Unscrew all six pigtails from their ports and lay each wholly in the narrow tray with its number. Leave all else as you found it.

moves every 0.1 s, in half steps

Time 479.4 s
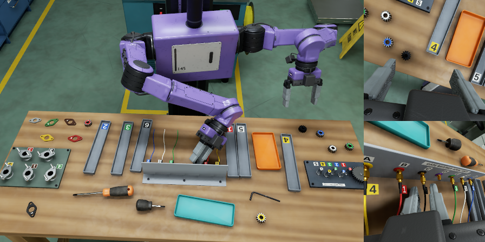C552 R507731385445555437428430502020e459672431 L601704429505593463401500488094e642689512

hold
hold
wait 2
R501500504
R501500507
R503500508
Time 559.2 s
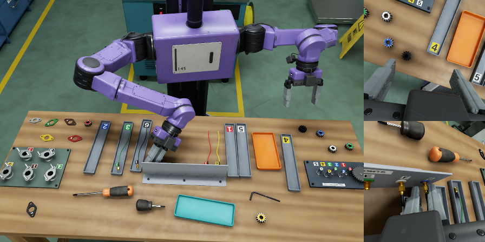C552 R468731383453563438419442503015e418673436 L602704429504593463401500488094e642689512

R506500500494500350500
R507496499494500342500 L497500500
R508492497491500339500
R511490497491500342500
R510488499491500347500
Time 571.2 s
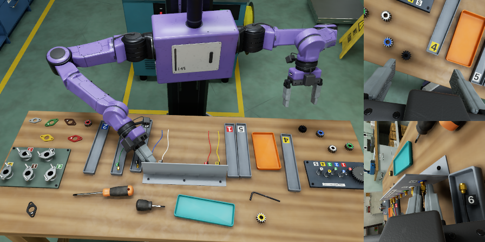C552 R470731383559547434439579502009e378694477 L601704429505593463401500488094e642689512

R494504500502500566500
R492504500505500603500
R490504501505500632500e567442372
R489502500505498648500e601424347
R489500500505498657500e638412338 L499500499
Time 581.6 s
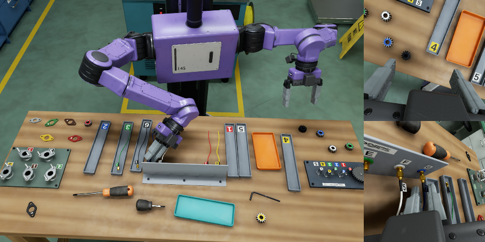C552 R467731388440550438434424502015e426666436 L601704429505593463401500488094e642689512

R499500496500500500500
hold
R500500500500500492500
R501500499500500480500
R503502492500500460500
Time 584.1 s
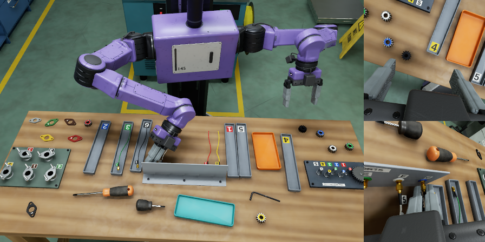C552 R467731383446556437426432503012e420670436 L601704429505593463401500488094e642689512

hold
R501500499
L501500501
R501500501
R501500504
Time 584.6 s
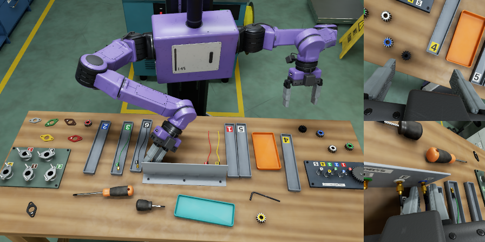C552 R467731383445555438428431503020e421670436 L601704429505593463401500488094e642689512

R500500514
R500500523
R499500527
R499500521
hold
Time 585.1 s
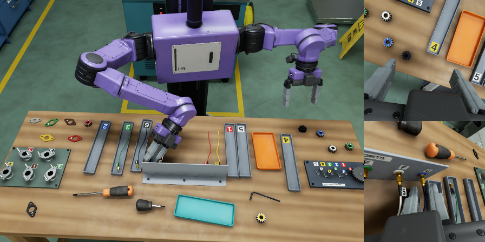C552 R467731387445555437428431503020e421668436 L601704429505593463401500488094e642689512

R500500506500500500480
L499500499
R500500500
hold
hold
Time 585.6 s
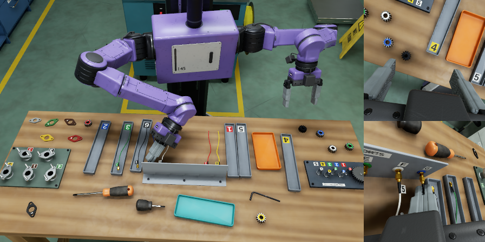C552 R467731387445555437428431502003e421668437 L601704429505593463401500488094e642689512

R501500504
R501500507
hold
hold
L500498503
hold
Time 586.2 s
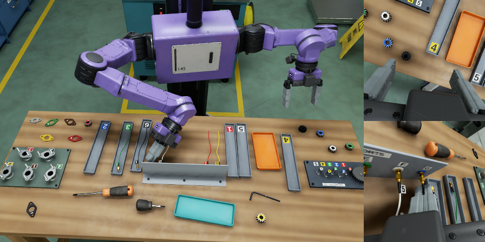C552 R467731387445555437428431503003e421668437 L601704429505593463401500488094e642689512

hold
R501500510501500504500
R501498510501500510500
R501498510501500513500
R501498510501500516500e524494493
hold
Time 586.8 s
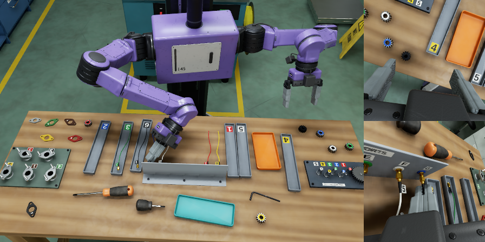C552 R467731387442552437432427503003e424667436 L601704429505593463401500488094e642689512

R501498510501500507500
hold
hold
hold
R501500504
R501500501501500501512
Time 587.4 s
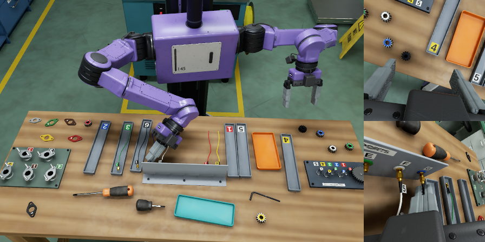C552 R467731387440550437434425502003e425667436 L601704429505593463401500488094e642689512

R500500500
hold
hold
R499502499500500497500
R500500500500500492500
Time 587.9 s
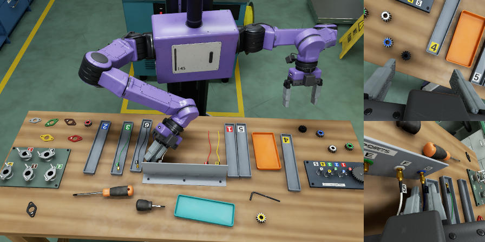C552 R467731387440550437435424502015e425667436 L601704429505593463401500488094e642689512

R501500499499500482500
R503500492498500462500
R504502484498500439500e408542527
R506502480497500410500e372564550
R506500480495500388500e349578576
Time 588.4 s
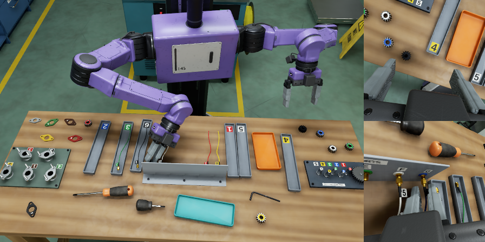C552 R468732386456564437416445503015e414672439 L601704429505593463401500488094e642689512

R506500483495500377500e346584598
R506498489495500377500
R504496493492500397500
R504494496494500421500
R504496499496498451500
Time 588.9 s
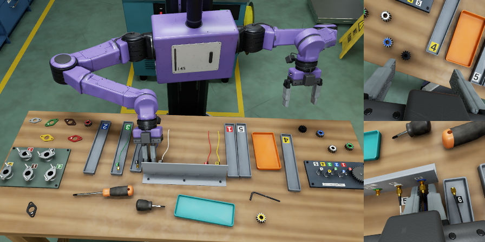C552 R469732383509576436401515504015e389685457 L601703429505593463401500488094e642689512

R503498500497498475485
R500498500500498503500
R497498500502500533500
R494498500503500571500
R493498499505500603500e608440393
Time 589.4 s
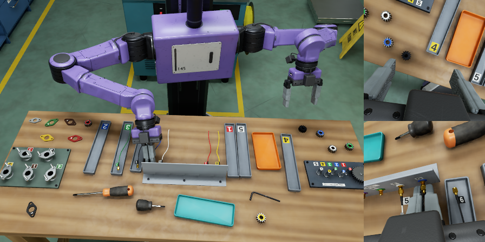C552 R469732383507576436401512504008e390685456 L601704429505593463401500488094e642689512

R490498499505500623500
R492498497503498627500
R493496496502496609500e640446422
R494496494502494583500
R496498496502496552500
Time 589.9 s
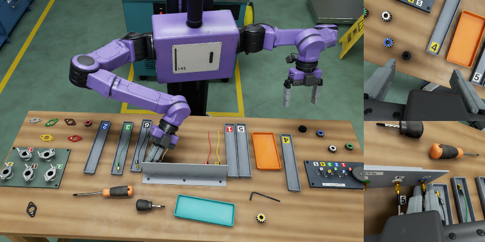C552 R467731384452562438420441504008e416672438 L601704429505593463401500488094e642689512

R499498496502496530512
R499500496
L500500500
R500500500
hold
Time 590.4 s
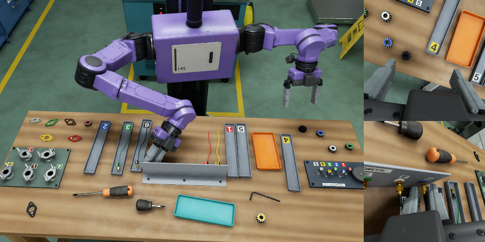C552 R467731383445555437428431502020e421671436 L601704429505593463401500488094e642689512

R501500501
R501500504
R500500514
R499500524
R500500525
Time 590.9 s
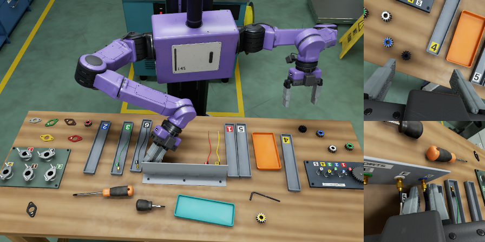C552 R467731384445555437428431502020e421670436 L601704429505593463401500488094e642689512

R500500520
R500500511
R500500506500502500480 L499500499
hold
hold
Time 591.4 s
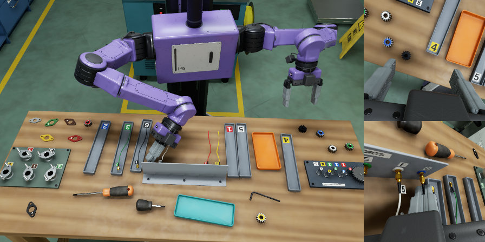C552 R467731387445555437428431503003e421669436 L601704429505593463401500488094e642689512

hold
hold
R501500504
R501500507
hold
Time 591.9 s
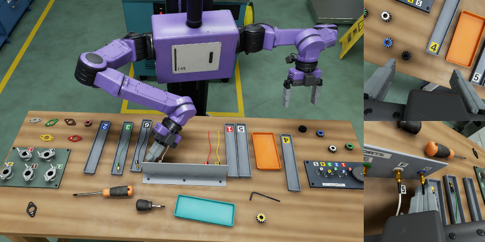C552 R467731387445555437428431503003e421668436 L601704429505593463401500488094e642689512

hold
hold
R501498510501500504500
R501498510501500510500e513498496
R501498510501500513500
R501498510501500516500
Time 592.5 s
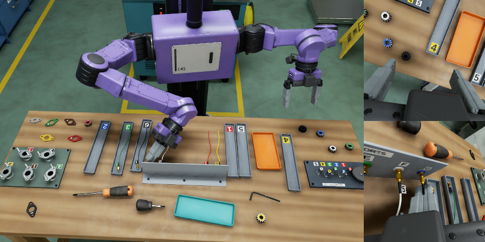C552 R467731387442552437431427503003e423668436 L601704429505593463401500488094e642689512

hold
R501498510501500507500
hold
hold
hold
R500500506
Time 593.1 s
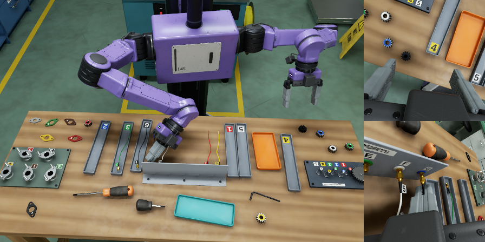C552 R467731387440550437434425502003e425668435 L601704429505593463401500488094e642689512

R501500501501500501512
hold
hold
hold
R500502497500500497500
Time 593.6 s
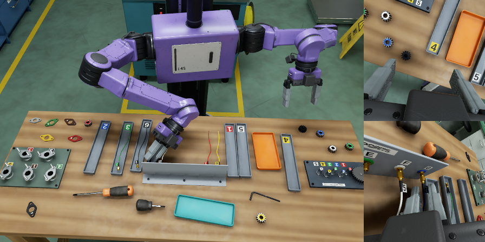C552 R467731387440550437435424502015e425668435 L601704429505593463401500488094e642689512

R499500499500500492500
R500500497499500482500
R503500492498500462500e441528514
R504502484497500438500e411544527
R504502482497502410500e372564550
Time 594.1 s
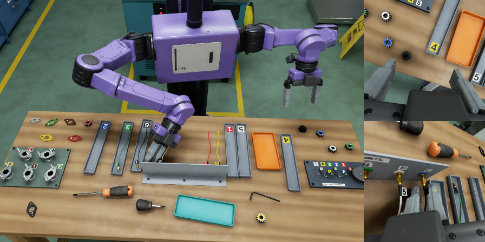C552 R468731386452561437420440503015e418671437 L601704429505593463401500488094e642689512

R506502480495500388500
R506500483495500377500
R507496487494500376500
R506494491492498397500
R504494496494498421500
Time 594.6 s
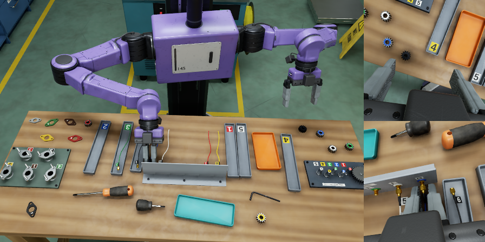C552 R469732383506577436401511504015e392684453 L601704429505593463401500488094e642689512

R504496499496498451500
R503498500498498473485
R500498500500500503500
R497498500502500533500
R494498500502500572500e565464423
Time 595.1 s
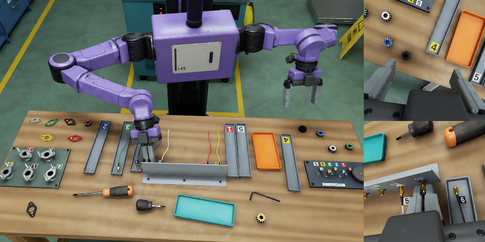C552 R469732383511576436401517503008e388686458 L601704429505593463401500488094e642689512

R492498500503500605500
R490498499505498623500
R492496497505498626500e654430396
R493496496503496607500e640446422
R496496496502496583500e612464447
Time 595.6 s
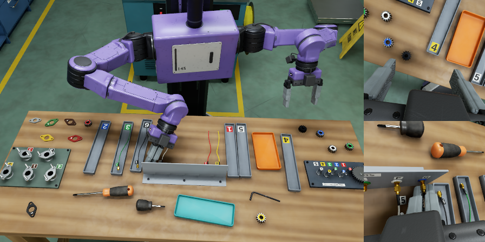C552 R467731384455564438417445504008e411674439 L601704429505593463401500488094e642689512

R497498494500496554500
R499498496500496531512
hold
L500500500
L501500501
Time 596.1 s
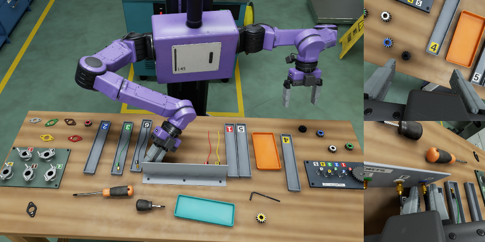C552 R467731383445555437428431503020e420672436 L601704429505593463401500488094e642689511

hold
R501500501
R501500504
R500500514
R499500524
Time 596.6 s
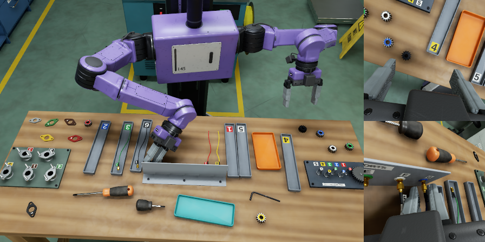C552 R467731384445555437428431502020e421671436 L601704429505593463401500488094e642689512

R499500524
R499500521
L499500499
R500500506500500500480
hold
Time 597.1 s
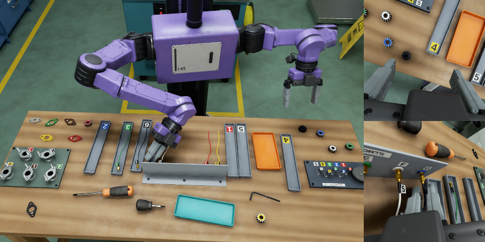C552 R467731387445555437428431503004e421670436 L601704429505593463401500488094e642689512

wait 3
R501500504
R501500507
hold
hold
L500498503
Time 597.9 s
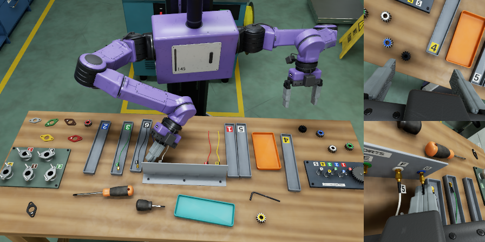C552 R467731387445554437428430503003e421669436 L601704429505593463401500488094e642689511

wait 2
R501498510503502503500
R501498510503502508500
R501498510501500513500
R501498510501500516500e524494493
hold
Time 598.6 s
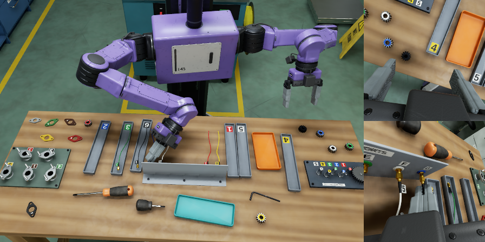C552 R467731387442552437432427503003e423668436 L601704429505593463401500488094e642689512

R501498510501500507500
hold
hold
hold
R501500504
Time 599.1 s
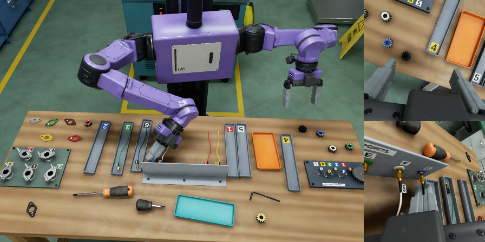C552 R467731387441550437434425502003e424669435 L601704429505593463401500488094e642689512

R501500501501502501512
R500500500
hold
R499500496500500500500
R500502497500500497500
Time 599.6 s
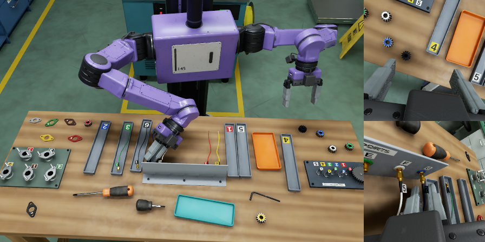C552 R467731387440550438435424502015e425668435 L601704429505593463401500488094e642689512

R500500500500500492500
R503500497499500482500
R503500492498500462500
R504502484498500439500e407542529
R504502482497500410500e370564551
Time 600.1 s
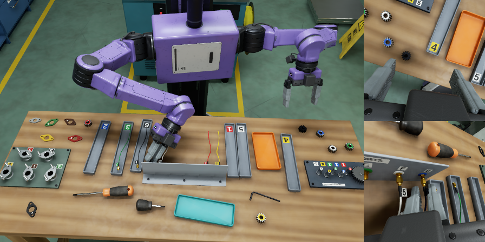C552 R468731386452561438420440503015e418671437 L601704429505593463401500488094e642689512

R504502482495500388500e352578576
R504500484494500376500e345580602
R506498489492500377500e360578615
R507496493492498397500
R506494497495498422500
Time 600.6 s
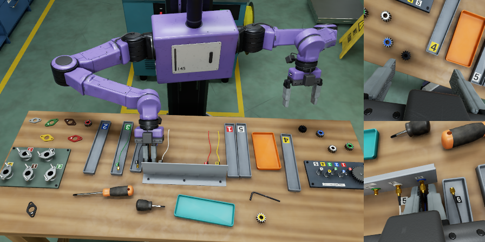C552 R469732383505576436401511504015e392685453 L601703429505593463401500488094e642689512

R504496499496498451500
R503498500498498473485
R500498500500498503500
R497498500502500533500
R496498499503500571500
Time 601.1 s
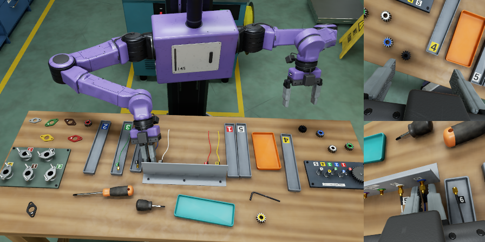C552 R469732383511576435402517503015e387688459 L601703429505593463401500488094e642689512

R494498497503500605500e608442391
R493498499505500626500
R492496497503500630500e652432392
R493496496503498610500
R496496496502496583500
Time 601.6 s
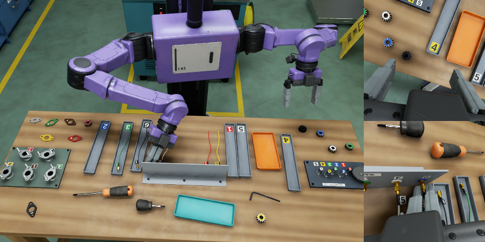C552 R467731384454564438417445504008e411676439 L601704429505593463401500488094e642689512

R497498494502496552500
R499498496502496530512
hold
R501500496 L500500500
hold
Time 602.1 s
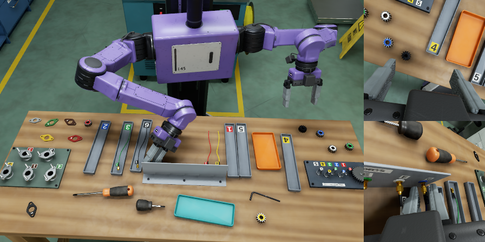C552 R467731383445555438428431502020e420672436 L601704429505593463401500488094e642689512

hold
R500500503
R499500504
R499500516
R499500524e497496503
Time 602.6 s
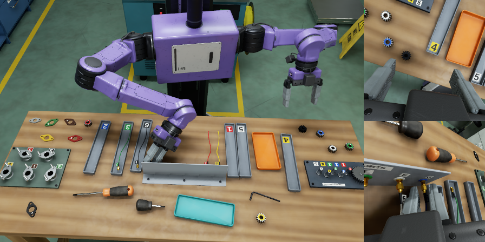C552 R467731384445555438428431502020e420672436 L601704429505593463401500488094e642689512

R500500525 L500500500
R500500520
hold
R500500506500500500480
hold
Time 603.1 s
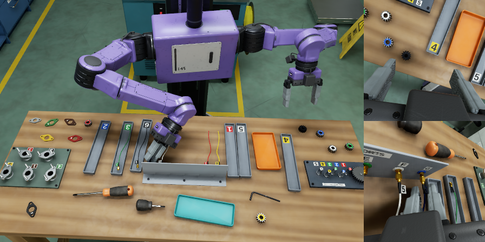C552 R467731387445555438428431502015e420671436 L601704429505593463401500488094e642689512

R500500500
hold
R501500501
R501500504
R501500507
R501500507500500500500
